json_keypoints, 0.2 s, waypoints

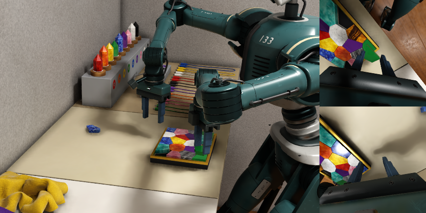R 394 -183 75, -1 0 -100, 65 -76 -1, 56. L 288 59 72, 1 1 -100, -22 98 0, 45. Base. Camera 676 1389 715, -18 -92 -35, -98 18 3
{"right": {"points": [396.0, -182.5, 194.9, 369.7, -153.7, 75.2, 419.2, -211.6, 74.7]}, "left": {"points": [286.6, 58.3, 191.9, 280.6, 90.4, 72.0, 294.8, 27.5, 71.8]}, "base": [0.0, 0.0, 0.000]}

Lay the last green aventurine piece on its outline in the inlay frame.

{"right": {"points": [448.7, -204.1, 194.9, 430.3, -170.4, 75.0, 466.1, -237.6, 74.9]}, "left": {"points": [262.2, 7.1, 191.9, 256.8, 35.8, 71.8, 269.8, -21.4, 71.9]}, "base": [0.1, 0.2, 0.000]}
